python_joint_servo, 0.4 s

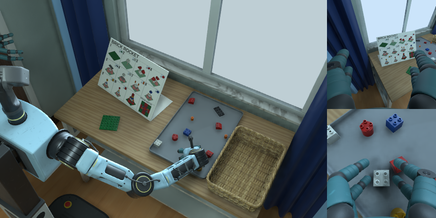R joints 17 58 -13 59 99 -66 14, 515 -488 39, 46 45 -77, 70 -71 0, 42, tips 19 -29 131, 19 29 131, -19 29 131, -19 -29 131. L joints 1 42 69 143 98 -93 88, 346 339 462, 87 -40 -27, -43 -90 -6, 112, tips 19 66 131, 19 -66 131, -19 -66 131, -19 66 131. Torso joints 722. Base. Camera -340 -867 1467, 55 34 -76, 52 -85 0
right.servo_j([0.305, 1.008, -0.228, 1.029, 1.733, -1.156, 0.238])
right.gripper.move(0.042)
right.move_thumb(0.019, -0.029, 0.131)
right.move_index(0.019, 0.029, 0.131)
right.move_middle(-0.019, 0.029, 0.131)
right.move_ring(-0.019, -0.029, 0.131)
left.servo_j([0.024, 0.729, 1.199, 2.504, 1.718, -1.616, 1.540])
left.gripper.move(0.112)
left.move_thumb(0.019, 0.066, 0.131)
left.move_index(0.019, -0.066, 0.131)
left.move_middle(-0.019, -0.066, 0.131)
left.move_ring(-0.019, 0.066, 0.131)
torso.move(0.722)
base.move(0.000, 0.000, 0.000)

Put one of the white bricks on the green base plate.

right.gripper.move(0.028)
right.move_thumb(0.019, -0.021, 0.131)
right.move_index(0.019, 0.020, 0.131)
right.move_middle(-0.019, 0.020, 0.131)
right.move_ring(-0.019, -0.020, 0.131)
